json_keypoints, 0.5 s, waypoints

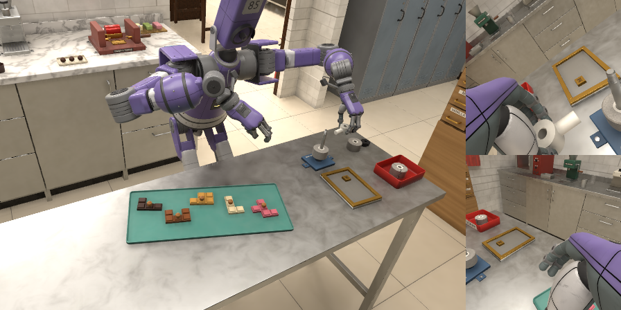R 460 -80 202, -16 44 -88, 94 34 0, 70, tips 15 4 124, 24 89 126, 7 89 125, -10 40 66. L 468 334 125, 0 0 -100, -100 -2 0, 29, tips 15 -24 124, 24 -69 125, 6 -68 125, -10 -41 57. Base. Camera 1281 -691 833, -68 44 -58, 49 87 8
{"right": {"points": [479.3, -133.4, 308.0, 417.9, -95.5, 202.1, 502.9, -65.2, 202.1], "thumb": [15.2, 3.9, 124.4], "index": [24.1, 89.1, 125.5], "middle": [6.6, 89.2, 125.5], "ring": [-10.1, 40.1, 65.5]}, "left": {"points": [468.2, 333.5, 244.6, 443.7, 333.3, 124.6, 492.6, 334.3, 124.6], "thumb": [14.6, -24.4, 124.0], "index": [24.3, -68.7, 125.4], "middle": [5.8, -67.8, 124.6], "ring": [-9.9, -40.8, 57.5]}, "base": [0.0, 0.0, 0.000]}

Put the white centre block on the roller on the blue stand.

{"right": {"points": [479.3, -133.4, 308.3, 418.0, -95.4, 202.4, 502.7, -65.2, 202.4], "thumb": [15.3, 3.6, 124.4], "index": [24.1, 89.0, 125.5], "middle": [6.7, 89.1, 125.5], "ring": [-10.0, 40.3, 64.9]}, "left": {"points": [477.0, 246.5, 303.7, 459.8, 246.5, 183.8, 493.4, 247.1, 183.7], "thumb": [19.6, -66.4, 105.1], "index": [21.2, -44.8, 116.5], "middle": [5.7, -49.4, 116.1], "ring": [-9.9, -42.6, 55.9]}, "base": [0.1, 0.1, 0.000]}
